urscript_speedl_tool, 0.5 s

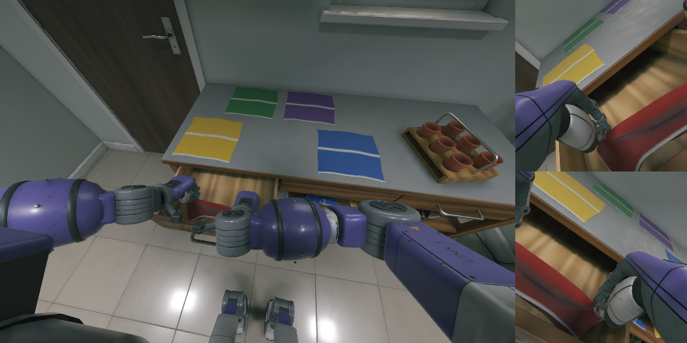R -40 525 195, 0 100 1, 18 -1 98, 0, tips 15 45 121, 19 57 125, 4 55 124, -12 52 122. L -214 525 244, 0 100 1, -24 1 -97, 0, tips 17 -53 119, 22 -57 125, 4 -53 124, -13 -52 122. Base. Head 8 56. Camera 1339, 0 83 56, 100 0 0

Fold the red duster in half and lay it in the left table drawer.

speedl(in_tool([-0.001, 0.028, 0.060, 0.00, 0.00, 0.00]), a=5) # right
rq_move(255) # right
set_thumb([0.000, 0.000, 0.000]) # right
set_index([0.000, 0.000, 0.000]) # right
set_middle([0.000, 0.000, 0.000]) # right
set_ring([0.000, 0.000, 0.000]) # right
speedl(in_tool([-0.001, -0.023, 0.060, 0.00, 0.00, 0.00]), a=5) # left
rq_move(255) # left
set_thumb([0.000, 0.000, 0.000]) # left
set_index([0.000, 0.000, 0.000]) # left
set_middle([0.000, 0.000, 0.000]) # left
set_ring([0.000, 0.000, 0.000]) # left
set_base([0.000, 0.000, 0.000])
set_head([0.00, 0.00])
